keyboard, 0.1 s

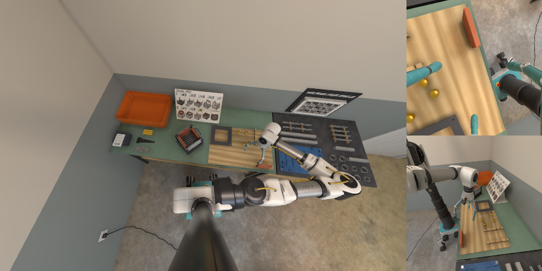R 385 998 272, -2 98 -20, -82 -14 -56, 137, tips 0 -75 200, 65 38 199, -64 38 200. Base. Camera 1974, -1 92 39, 100 1 0

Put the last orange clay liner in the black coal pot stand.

> d18 f6 s17 k1 e2 x1
